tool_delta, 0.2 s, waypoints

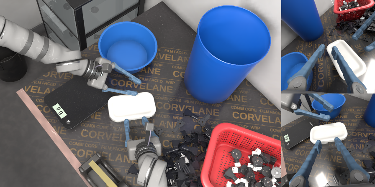R 61 1046 402, -15 58 80, 98 0 18, 45. L 52 1019 529, 86 50 -8, -30 38 -88, 25. Camera 1145, 7 89 44, 100 -7 0

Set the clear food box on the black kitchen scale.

R500500501 L482473487484502535500
